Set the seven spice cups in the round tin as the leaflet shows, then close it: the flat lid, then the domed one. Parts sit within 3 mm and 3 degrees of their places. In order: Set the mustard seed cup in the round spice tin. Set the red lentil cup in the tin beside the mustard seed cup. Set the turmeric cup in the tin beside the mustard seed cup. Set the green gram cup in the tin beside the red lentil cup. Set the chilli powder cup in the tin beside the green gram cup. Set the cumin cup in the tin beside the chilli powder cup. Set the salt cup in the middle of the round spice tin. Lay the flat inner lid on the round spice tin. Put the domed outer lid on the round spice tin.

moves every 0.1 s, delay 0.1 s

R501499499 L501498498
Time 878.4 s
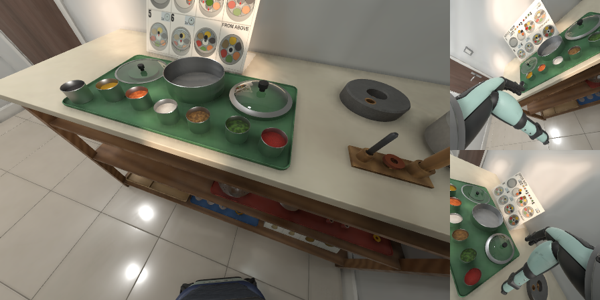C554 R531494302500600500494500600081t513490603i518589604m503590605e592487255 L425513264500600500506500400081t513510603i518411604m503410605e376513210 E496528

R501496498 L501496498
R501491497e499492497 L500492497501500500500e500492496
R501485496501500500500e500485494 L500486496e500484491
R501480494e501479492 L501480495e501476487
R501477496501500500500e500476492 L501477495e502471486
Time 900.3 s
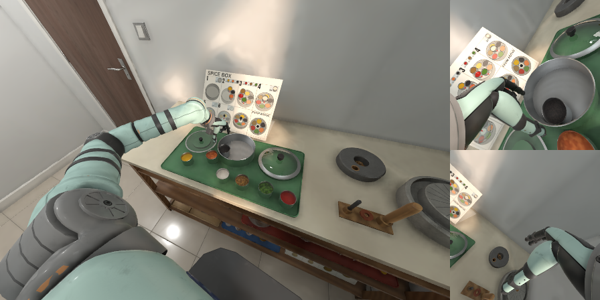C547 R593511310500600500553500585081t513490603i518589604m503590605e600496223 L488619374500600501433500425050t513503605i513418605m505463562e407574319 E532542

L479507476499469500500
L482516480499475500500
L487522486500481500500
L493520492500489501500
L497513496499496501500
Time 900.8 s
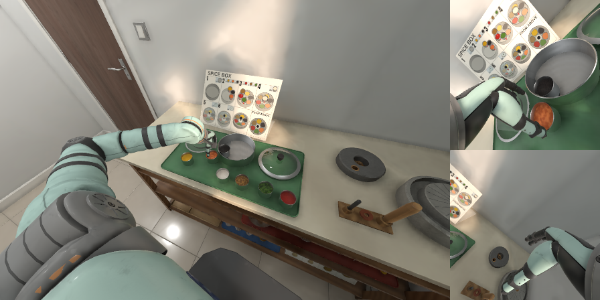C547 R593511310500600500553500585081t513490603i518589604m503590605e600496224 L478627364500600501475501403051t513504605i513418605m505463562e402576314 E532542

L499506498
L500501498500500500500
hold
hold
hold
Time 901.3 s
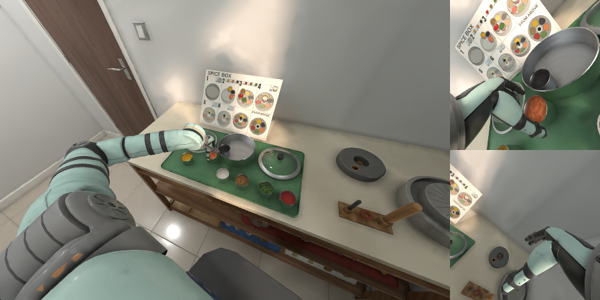C547 R593511310500600500553500585081t513490603i518589604m503590605e600496223 L477630364500600500476500403051t513504605i513418605m505463562e402577314 E532542

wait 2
L501504499t500497500i500503500
L501509499t500491500i500509500
L500509499t500489500i500511500
L500507499t500490500i500510500
Lt500491500i500510500
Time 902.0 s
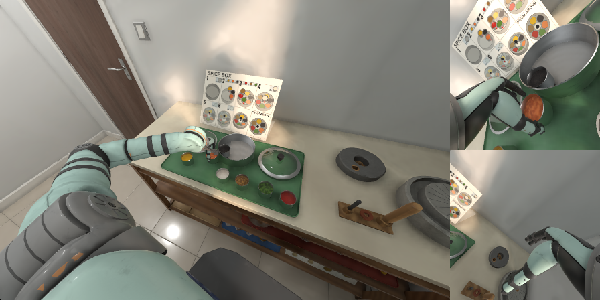C547 R593511310500600500553500585081t513490603i518589604m503590605e600496223 L478634364500600500476500403037t513495605i513427606m505463562e403580313 E532542

Lt500502500i500502500
L500499499t500498500i500503500
L500498499t500493500i501507500m500500497
L500493498t500488499i501510499
L500486499
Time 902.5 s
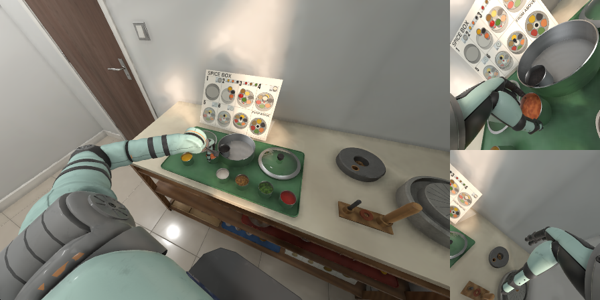C547 R593511310500600500553500585081t513490603i518589604m503590605e600496223 L478634364500600500476500403034t513493605i513430606m505463560e403580313 E532542

L500473499t501488499i501511499m500500497
L501463498i501512499
L501467499m500500497
L502477501500502500500m500500497
L507487506500509500500
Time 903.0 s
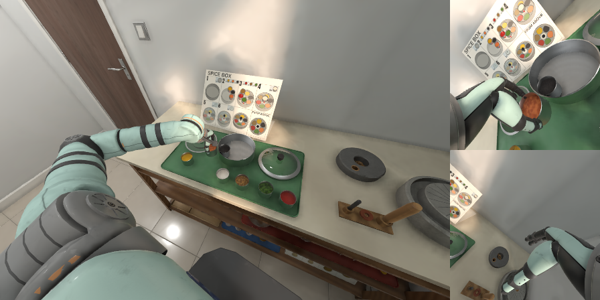C547 R593511310500600500553500585081t513490603i518589604m503590605e600496223 L478620364500600500476500403033t513493605i513430605m505463557e402573315 E532542

L513494512500516500500
L518498518500523500500m500500498
L522498523501529500500
L525498525501532499500e522513512
L526498525500532499500e529514515
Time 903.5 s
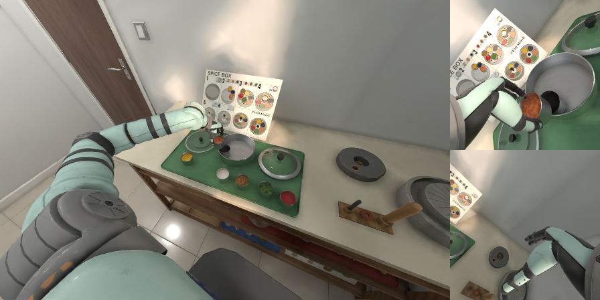C547 R593512310500600500553500585081t513490603i518589604m503590605e600496223 L488619375500600500434499425033t513493605i513430605m505463554e409575320 E532542

L524498523500531499500m500499499
L521499520501527499500
L515499514502519500500
L509499507501512500500
L503498502
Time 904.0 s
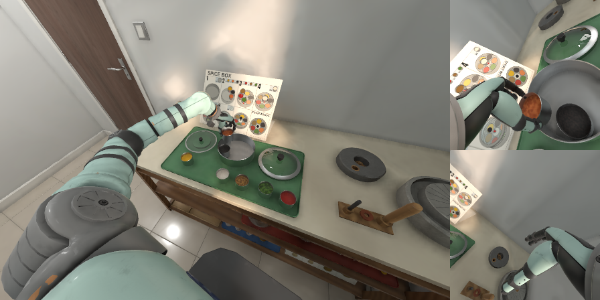C547 R593512310500600500553500585081t513490603i518589604m503590605e600496223 L498619385500600499409500459034t513493605i513430605m505462553e423579326 E532542

L501497499501501500500
hold
hold
hold
L500501499
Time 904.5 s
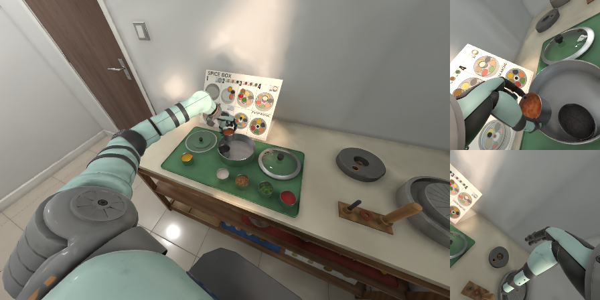C547 R593511310500600500553500585081t513490603i518589604m503590605e600496223 L498619385500600500408500460034t513493605i513430605m505462553e424579327 E532542

L499505499
L499512499
L500518499
L500521498
L500522498
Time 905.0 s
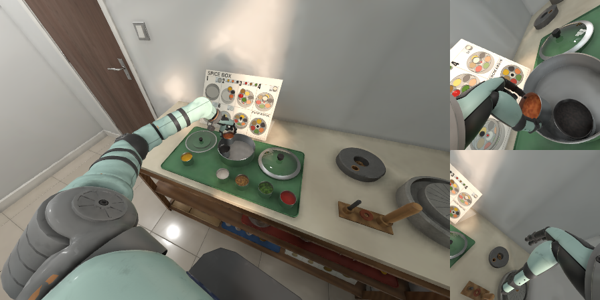C547 R593511310500600500553500585081t513490603i518589604m503590605e600496223 L498628385500600500408500460034t513493605i513430605m505462553e425583326 E532542

L500517499
L501511499
L500504498
L500499498
hold
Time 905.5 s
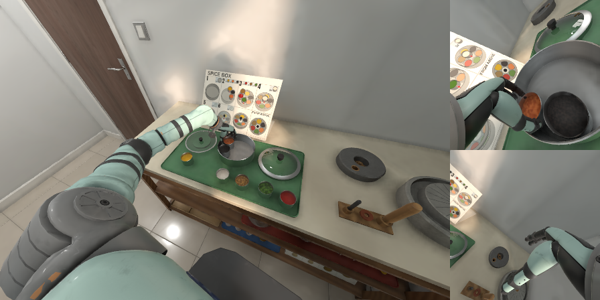C547 R593511310500600500553500585081t513490603i518589604m503590605e600496223 L498634385500600500408500460034t513492605i513430605m505462553e426586325 E532542

hold
L500499499t500492499i500509499
Lt500497500i500503500
Lt500501500i500499500
Lt500501500i500498500
Lt500502500i500498500
L500497499t500502500i500498500
L500492499t500505500i500494500m500500501
L500485498t500509500i500490500m500501505
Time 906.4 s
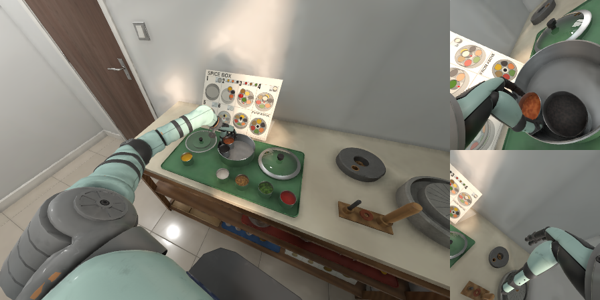C547 R593511310500600500553500585081t513490603i518589604m503590605e600496223 L498633385500600500408500460038t513495604i513427605m505462553e426586325 E532542

L500479498m500502506
L497477497500501500500t500505500m500501506
L487484492500503500500m500500505
L473493487500504500500
L457498480500506500500m500500503
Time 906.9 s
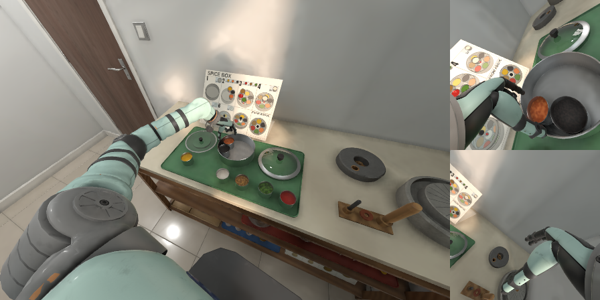C547 R593512310500600500553500585081t513490603i518589604m503590605e599496223 L494625383500600500407500462050t513504605i513418605m505464560e418581323 E532542

L445498473500508500500
L439498470499509500500
L439500469499510500500
L442504471499510500500
L447507474499508500500
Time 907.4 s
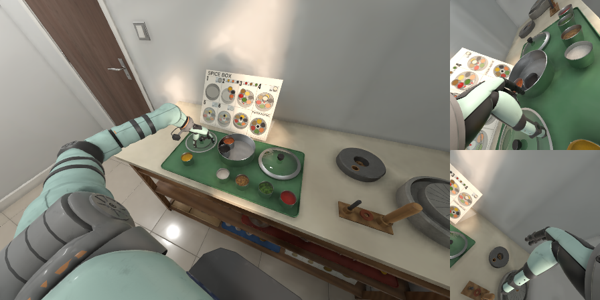C547 R593511310500600500553500585081t513490603i518589604m503590605e600496223 L464625369501600501403501478050t513504605i513418605m505464562e394573307 E532542

L462509481500506501500
L477509488500504501500
L489505494
hold
hold
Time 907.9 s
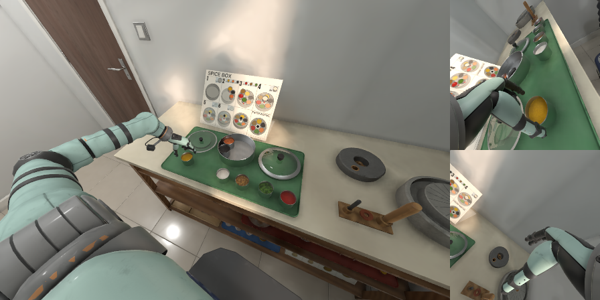C547 R593512310500600500553500585081t513490603i518589604m503590605e600496224 L449630362500600500401500486050t513504605i513418605m505464562e388572300 E532542

hold
L500505498t500497500i500503500
L500511498t500492500i500509500
L500510498t500488500i500512500
L500507498t500489500i500511500
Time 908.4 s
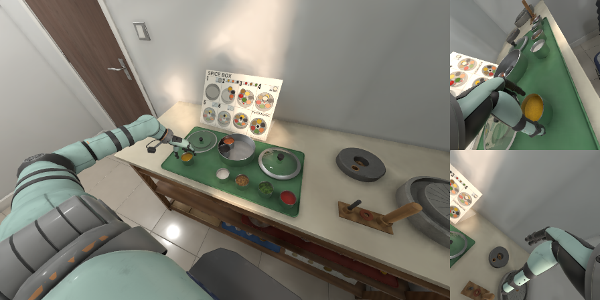C547 R593511310500600500553500585081t513490603i518589604m503590605e600496224 L449634362500600500401500486040t513497605i513425605m505464562e389574300 E532542

L500503499t500489500i500512500
Lt500499500i500501500
Lt500498500i501504500m500500499
L500498498t500493500i501508500m500500498
L501493498t500489499i501512499m500500497
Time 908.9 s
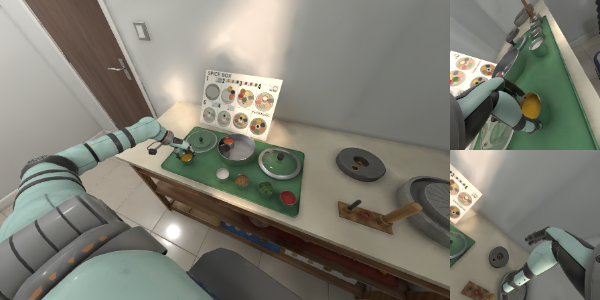C547 R593512310500600500553500585081t513490603i518589604m503590605e600496224 L448635362500600500401500486034t513493605i513430605m505464562e389575300 E532542

L503485499500501500500
L513472499500503500500t501487499i501511499m500500497
L527462497500505500500i501511499m500500497
L544467497500507500500
L558477497500510500500m500500497
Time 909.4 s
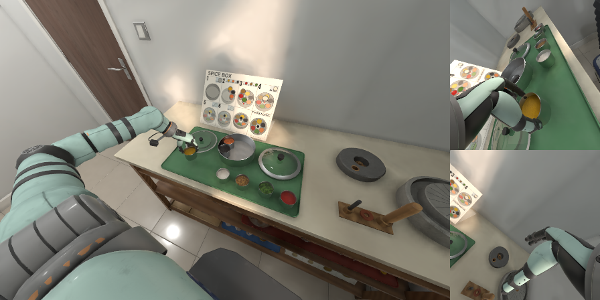C547 R593511310500600500553500585081t513490603i518589604m503590605e600496224 L460621362500600500400500493033t513493605i513431605m505464557e392569306 E532542

L565488497500512500500
L567495497500512499500
L564498497500512499500m500500498
L557498497500511499500
L541498497500507499500
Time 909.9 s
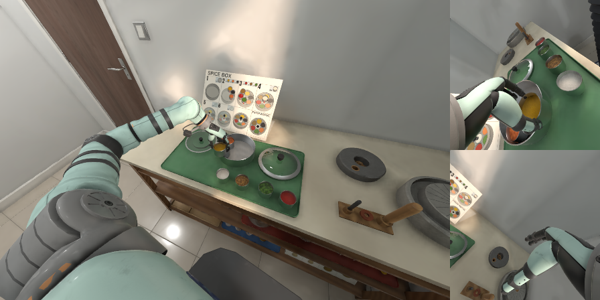C547 R593512310500600500553500585081t513490603i518589604m503590605e600496223 L494619360500600499401500515033t513493605i513431605m505464554e415578322 E532542

L524499497500504500500
L511499497m500499499
hold
L499498499501500499500
hold
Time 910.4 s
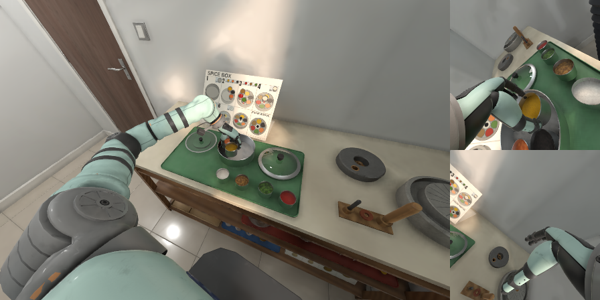C547 R593511310500600500553500585081t513490603i518589604m503590605e600496223 L501619360500600500402500519033t513493605i513431605m505463553e420580325 E532542

hold
hold
L501501499
L501505499
L500512499
L500519499
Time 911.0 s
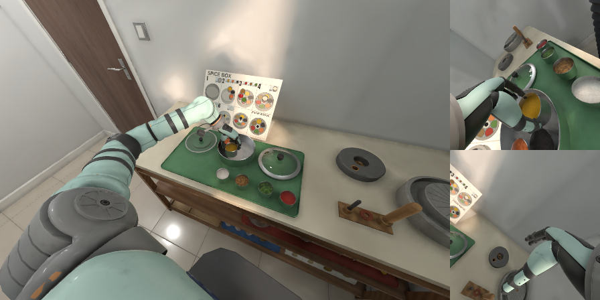C547 R593511310500600500553500585081t513490603i518589604m503590605e600496223 L501621360500600500402500519033t513493605i513431605m505463553e420582324 E532542

L500523499
L500522498
L500517499
L500511498
L500504498
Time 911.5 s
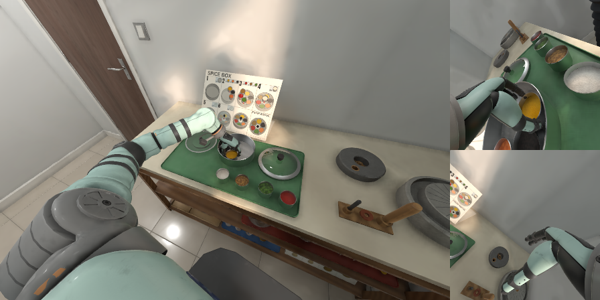C547 R593511310500600500553500585081t513490603i518589604m503590605e600496223 L501633360500600500402500519033t513493605i513431605m505463553e422588322 E532542

L500500499
hold
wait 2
Lt501494500i500506500
L500500499t499500500i500500501
Lt500501500i500499500
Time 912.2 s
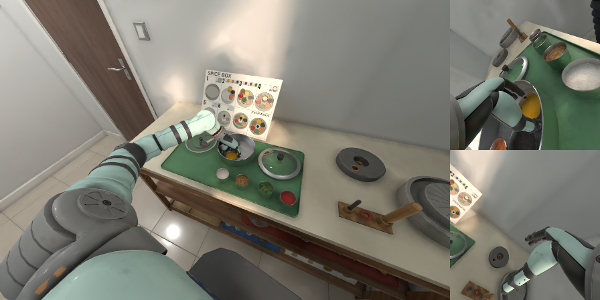C547 R593512310500600500553500585081t513490603i518589604m503590605e600496223 L501634360500600500402500519034t513493605i513431606m505463553e422588322 E532542

Lt500502500i500499500
Lt500502500i500498499
L500497498t500503500i500497500
L500492498t500508500i500491500m500501503
L500486499t500508500i500490500m500501506
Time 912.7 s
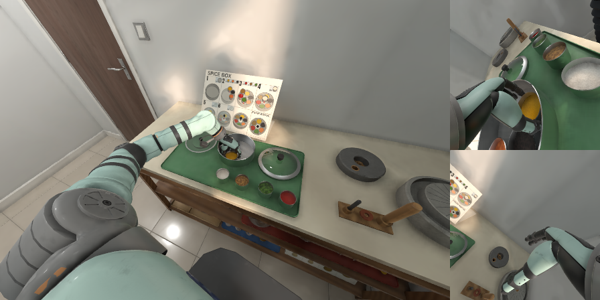C547 R593512310500600500553500585081t513490603i518589604m503590605e600496223 L501634360500600500402500519037t513495605i513428605m505463553e422588322 E532542

L501479499m500501507
L502476496
L507483488501501500500m500500504
L515492479503501499500
L526497466507502498500e503511497
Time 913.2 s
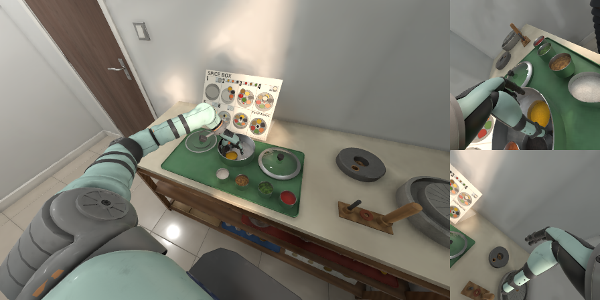C547 R593511310500600500553500585081t513490603i518589604m503590605e600496223 L503625357500600501402500519050t513503605i513418605m505464561e420584323 E532542

L535498454511503498500e508515496
L539499447513503497500e513517497
L540499446514503497500e520521497
L537504448513503497500
L533507455511503496500
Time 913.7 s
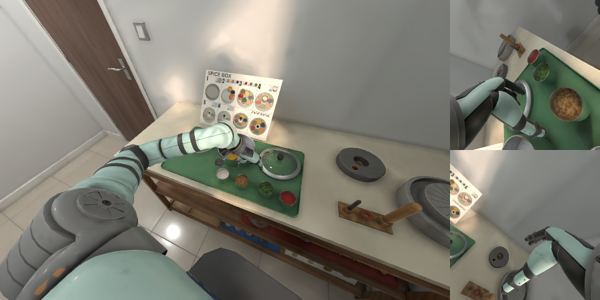C547 R593512310500600500553500585081t513490603i518589604m503590605e600496224 L523626332505597524403499524050t513503605i513418605m505464562e429594322 E532542

L524509468508502497500
L514508480505501498500
L505505491
hold
hold
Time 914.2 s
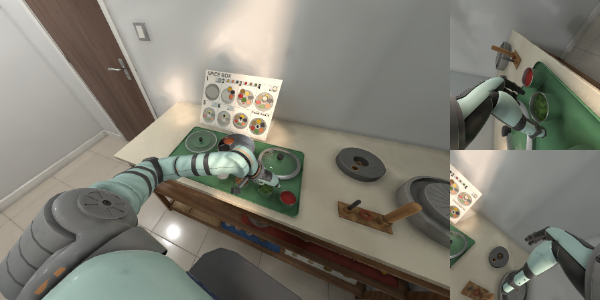C547 R593512310500600500553500585081t513490603i518589604m503590605e599496224 L533630320509594534404500527050t513503605i513418605m505464562e435602318 E532542

hold
hold
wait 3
L500499500
hold
hold
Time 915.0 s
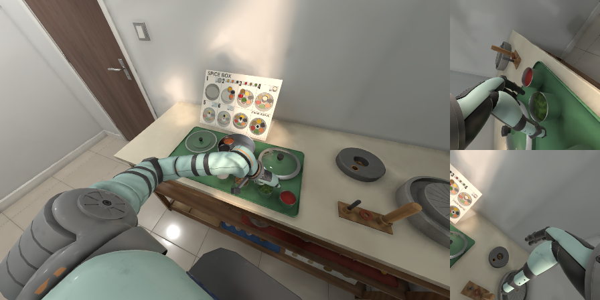C547 R593512310500600500553500585081t513490603i518589604m503590605e600496223 L533630320509594534404500527050t513503605i513418605m505464562e435601318 E532542

hold
L499504499t500494500i500505500
L499510499t500489500i500511500
L500510499t500488500i500511500
L500507499t500489500i500511500
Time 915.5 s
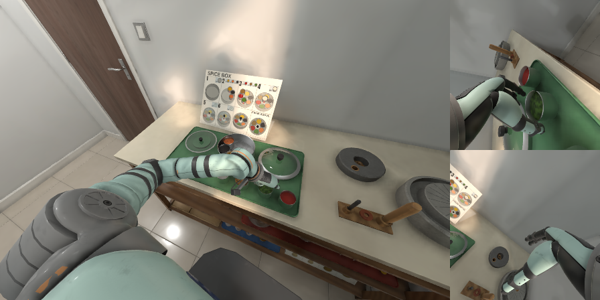C547 R593512310500600500553500585081t513490603i518589604m503590605e600496223 L533634320509594534404500527037t513495605i513427606m505464562e435603317 E532542

Lt500490500i500510500
Lt500499500i500503500
Lt501495500i501506500m500500498
Lt501491499i501510499m500500497
L499493501
L498486505t501488499i501512499m500500497
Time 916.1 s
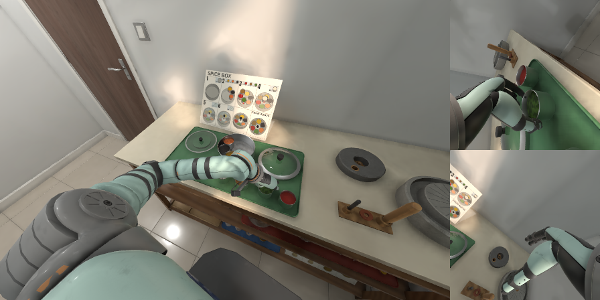C547 R593512310500600500553500585081t513490603i518589604m503590605e600496223 L532634321509594534404500527031t513491604i513431605m505464560e435603317 E532542

L494473518500501500500t501487499i501512499m500500497
L489464532500502500500i501513499e492472518
L486468547500503500500t500487499m500500497e489471516
L483478558500504500500e489474512
L481487562501504500500e492481508
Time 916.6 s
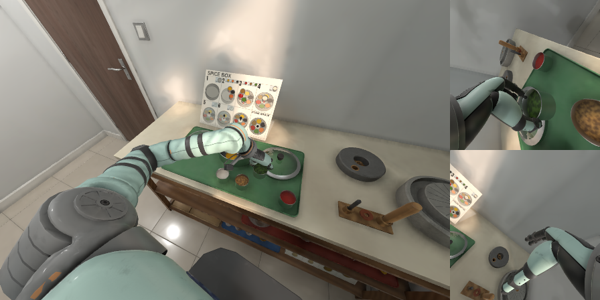C547 R593511310500600500553500585081t513490603i518589604m503590605e599496223 L526619341511594533405500531031t513491605i513432605m505464556e430589325 E532542

L481495563501504500500m500500498e498488505
L481498563501504500500
L481498562501503500500
L482499558501503500500
L485499551501503501500t501487499m500499499
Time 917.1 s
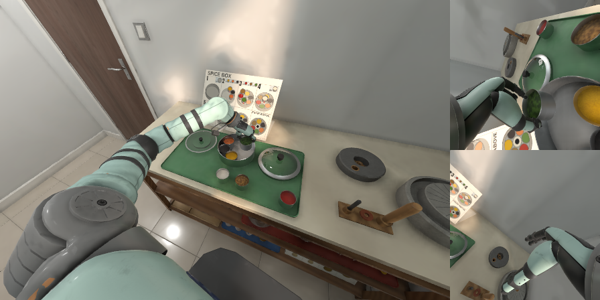C547 R593511310500600500553500585081t513490603i518589604m503590605e600496223 L516619376514594532408501538031t512491605i513432605m506464554e433584328 E532542

L489500536501502501500
L494500520
L497500507
L499499500
hold
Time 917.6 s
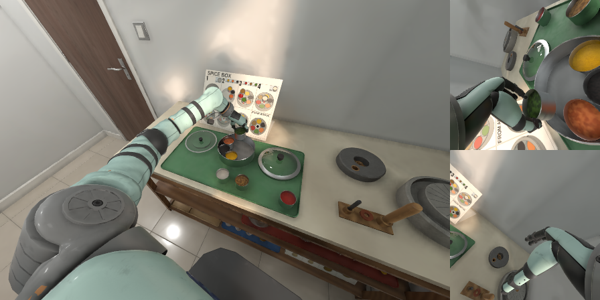C547 R592511310500600500553500585081t513490603i518589604m503590605e600496223 L513619388514594532408500540031t512491605i513432605m505463553e439582330 E532542

hold
hold
hold
hold
L501498498
hold
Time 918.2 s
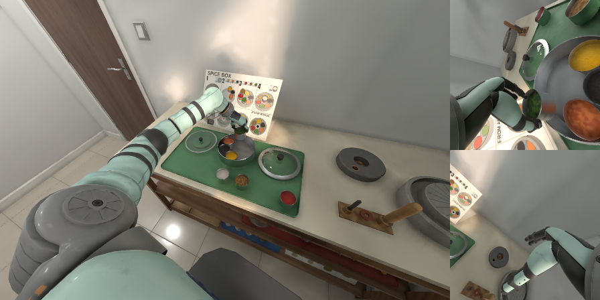C547 R592511310500600500553500585081t513490603i518589604m503590605e600496223 L513619388514594532408500540031t512491605i513432605m505463553e439582330 E532542

L500497498
L500497498500501500500
L500498498
hold
L500499499499500501500
